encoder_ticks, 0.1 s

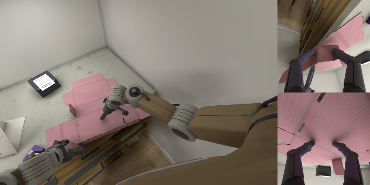R joints 29 -2 -30 65 -28 -61 -69, 485 -51 20, 37 24 -90, -60 80 -3, 48, tips 0 -33 146, 0 32 146. L joints 18 28 -51 108 -32 -66 -44, 378 134 43, 50 -19 -85, 65 73 22, 47, tips 0 32 146, 0 -32 146. Torso joints 592. Base. Head -27 52. Camera 79 -34 655, 55 -28 -79, -46 -89 0
2375,2020,1706,2783,1733,1351,1266,48,0,-33,146,0,32,146,2257,2369,1462,3279,1683,1301,1543,47,0,32,146,0,-32,146,592,0,0,2048,1739,2638

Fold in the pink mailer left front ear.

2378,2024,1665,2759,1774,1366,1263,60,0,-33,146,0,44,150,2265,2314,1490,3249,1637,1294,1559,47,0,32,146,0,-31,147,592,0,0,2048,1739,2638
